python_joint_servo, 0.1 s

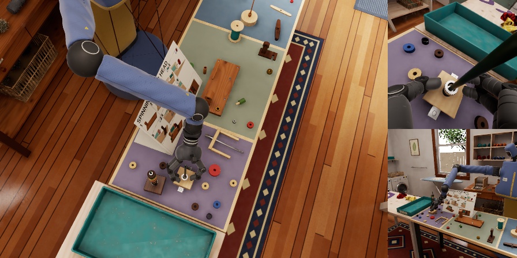R joints 102 38 -129 76 -70 -27 -98, 974 -590 61, 34 -61 -72, -72 -66 22, 42, tips 0 -33 159, 15 31 160, -15 32 160. Torso joints 646. Base. Camera 1157 -828 1430, -20 30 -93, 78 63 3
arm.servo_j([1.789, 0.670, -2.246, 1.334, -1.215, -0.480, -1.710])
arm.gripper.move(0.042)
arm.move_thumb(0.000, -0.033, 0.159)
arm.move_index(0.015, 0.031, 0.160)
arm.move_middle(-0.015, 0.032, 0.160)
torso.move(0.646)
base.move(0.000, 0.000, 0.000)

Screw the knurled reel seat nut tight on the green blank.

arm.gripper.move(0.022)
arm.move_thumb(0.000, -0.020, 0.158)
arm.move_index(0.015, 0.019, 0.160)
arm.move_middle(-0.015, 0.020, 0.160)
